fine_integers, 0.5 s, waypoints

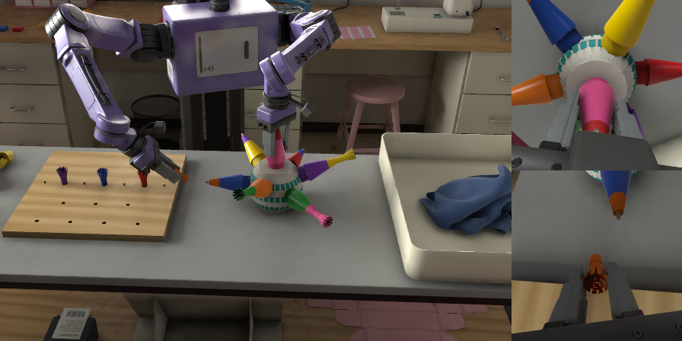R 512 -249 82, 3 68 -74, 99 -11 -6, 27. L 603 1 167, 0 0 -100, -49 87 0, 40. Base. Camera 1866 -440 940, -81 25 -53, 29 96 0
51221,-24929,8204,-18938,-16586,-6766,2699,60313,107,16747,-7922,30351,33,4046,0,0,0

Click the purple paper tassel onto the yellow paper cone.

53432,-24528,7446,-17376,-12557,-9872,2315,60342,92,16335,-7942,30376,47,3467,3,0,3
